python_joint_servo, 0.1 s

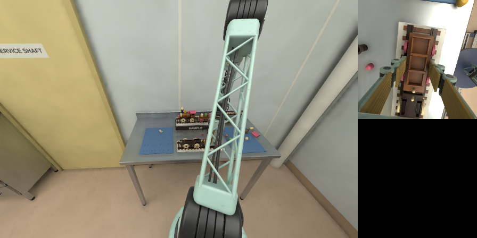R joints 73 40 121 2 19 66, 225 -620 971, 1 1 -100, -63 78 0, 55. Torso joints 244. Base. Camera 31 138 1691, 48 -67 -57, -81 -58 0
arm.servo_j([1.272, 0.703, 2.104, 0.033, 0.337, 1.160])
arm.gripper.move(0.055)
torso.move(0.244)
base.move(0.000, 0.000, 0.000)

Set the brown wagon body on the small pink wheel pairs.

arm.gripper.move(0.069)
